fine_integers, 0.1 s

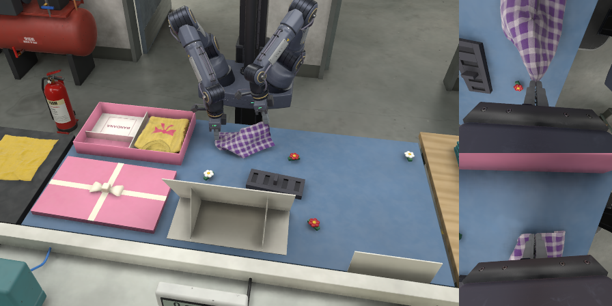R 459 -70 39, 0 3 -100, -99 -12 0, 2. L 438 138 141, 0 25 -97, -100 -1 0, 2. Base. Camera 1776 214 1213, -72 -12 -69, -17 98 0
45888,-6977,3890,-23351,20646,340,192,43781,13818,14138,-20906,20784,2693,166,0,0,0

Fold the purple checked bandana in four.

45194,-7737,6027,-23144,20816,511,0,43383,13772,14688,-21118,21005,2375,0,-4,-22,0
